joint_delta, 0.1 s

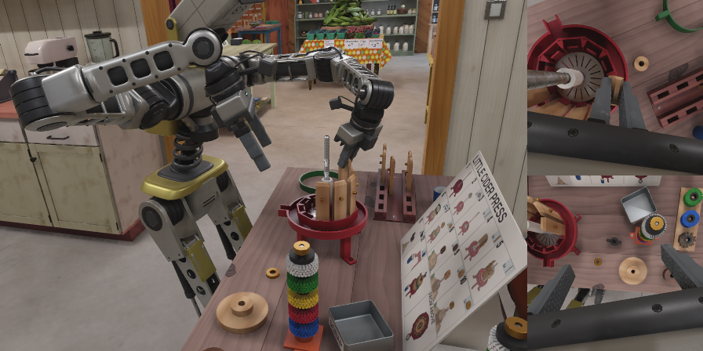R joints 144 72 -122 113 -72 78 10, 426 -296 1126, 37 20 -91, 48 -87 0, 110. L joints 96 3 -101 55 -66 107 -149, 460 41 980, -40 15 -91, 36 93 0, 11. Torso joints 409. Base. Camera 802 -896 1394, -49 77 -41, 86 51 -6

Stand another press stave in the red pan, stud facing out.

L489499496500494490498497 B500500500
